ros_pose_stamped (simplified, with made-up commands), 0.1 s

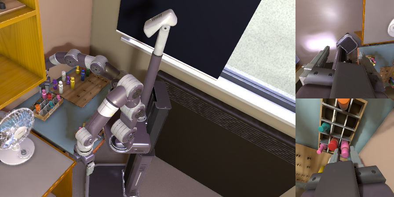R 560 -379 121, 0 -1 -100, 100 0 0, 35. L 252 332 355, 1 0 -100, 59 -81 0, 94. Base. Camera 247 931 1426, -24 -69 -69, -97 12 21
right_pose: {position: {x: 0.5599, y: -0.3788, z: 0.1210}, orientation: {x: 0.707, y: 0.707, z: -0.002, w: 0.002}}
right_gripper: {position: 0.0353}
left_pose: {position: {x: 0.2518, y: 0.3317, z: 0.3547}, orientation: {x: -0.951, y: -0.308, z: -0.007, w: 0.000}}
left_gripper: {position: 0.0940}
base: {forward: 0.0000, left: 0.0000, turn_left: 0.000}

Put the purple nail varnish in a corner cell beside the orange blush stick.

right_pose: {position: {x: 0.5597, y: -0.3788, z: 0.1212}, orientation: {x: 0.707, y: 0.707, z: -0.002, w: 0.002}}
left_pose: {position: {x: 0.2515, y: 0.3317, z: 0.3548}, orientation: {x: -0.951, y: -0.308, z: -0.007, w: 0.000}}
base: {forward: 0.0001, left: 0.0000, turn_left: 0.000}
